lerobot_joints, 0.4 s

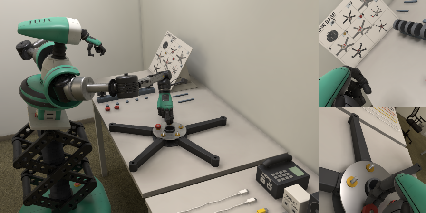R joints 116 42 -112 90 83 -108 155, 539 -292 62, 3 1 -100, -34 -94 -2, 20, tips 14 29 124, 23 63 125, 7 65 125, -10 43 55, -22 42 51. L joints 111 123 -80 124 104 -70 -14, 358 463 182, 1 1 -100, -97 26 -1, 21, tips 17 -22 107, 17 -72 108, 7 -44 75, -9 -40 66, -22 -39 60. Torso joints 165. Base. Camera -54 -1736 954, 31 83 -46, 93 -37 -3
{"right_j1.pos": 115.6, "right_j2.pos": 42.2, "right_j3.pos": -112.5, "right_j4.pos": 90.3, "right_j5.pos": 83.1, "right_j6.pos": -108.1, "right_j7.pos": 154.7, "right_grip.pos": 21, "right_thumb_x.pos": 13.7, "right_thumb_y.pos": 28.9, "right_thumb_z.pos": 124.1, "right_index_x.pos": 23.5, "right_index_y.pos": 62.9, "right_index_z.pos": 124.8, "right_middle_x.pos": 6.7, "right_middle_y.pos": 65.5, "right_middle_z.pos": 125.2, "right_ring_x.pos": -10.0, "right_ring_y.pos": 43.3, "right_ring_z.pos": 55.4, "right_little_x.pos": -21.8, "right_little_y.pos": 41.6, "right_little_z.pos": 50.8, "left_j1.pos": 111.4, "left_j2.pos": 122.8, "left_j3.pos": -79.9, "left_j4.pos": 124.2, "left_j5.pos": 103.8, "left_j6.pos": -69.7, "left_j7.pos": -13.5, "left_grip.pos": 22, "left_thumb_x.pos": 17.0, "left_thumb_y.pos": -21.8, "left_thumb_z.pos": 106.8, "left_index_x.pos": 16.9, "left_index_y.pos": -71.6, "left_index_z.pos": 107.9, "left_middle_x.pos": 6.6, "left_middle_y.pos": -44.0, "left_middle_z.pos": 74.8, "left_ring_x.pos": -9.5, "left_ring_y.pos": -40.3, "left_ring_z.pos": 65.7, "left_little_x.pos": -21.6, "left_little_y.pos": -39.1, "left_little_z.pos": 59.8, "t1.pos": 165.4, "forward.pos": 0.0, "left.pos": 0.0, "turn_left.pos": 0.0}

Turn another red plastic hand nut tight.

{"right_j1.pos": 118.0, "right_j2.pos": 36.3, "right_j3.pos": -118.9, "right_j4.pos": 78.7, "right_j5.pos": 99.6, "right_j6.pos": -109.0, "right_j7.pos": 170.4, "right_grip.pos": 6, "right_thumb_x.pos": 15.8, "right_thumb_y.pos": 52.6, "right_thumb_z.pos": 116.0, "right_index_x.pos": 22.2, "right_index_y.pos": 54.3, "right_index_z.pos": 121.8, "right_middle_x.pos": 6.0, "right_middle_y.pos": 54.0, "right_middle_z.pos": 120.2, "right_ring_x.pos": -10.3, "right_ring_y.pos": 42.7, "right_ring_z.pos": 55.6, "right_little_x.pos": -21.4, "right_little_y.pos": 41.6, "right_little_z.pos": 50.8, "left_j1.pos": 111.4, "left_j2.pos": 123.0, "left_j3.pos": -80.0, "left_j4.pos": 124.3, "left_j5.pos": 103.9, "left_j6.pos": -69.6, "left_j7.pos": -13.7, "left_grip.pos": 22, "left_thumb_x.pos": 16.5, "left_thumb_y.pos": -22.4, "left_thumb_z.pos": 107.2, "left_index_x.pos": 16.7, "left_index_y.pos": -71.0, "left_index_z.pos": 107.7, "left_middle_x.pos": 6.0, "left_middle_y.pos": -43.7, "left_middle_z.pos": 74.5, "left_ring_x.pos": -9.5, "left_ring_y.pos": -39.6, "left_ring_z.pos": 65.4, "left_little_x.pos": -21.3, "left_little_y.pos": -39.2, "left_little_z.pos": 59.2, "t1.pos": 165.4, "forward.pos": -0.1, "left.pos": 0.1, "turn_left.pos": 0.0}
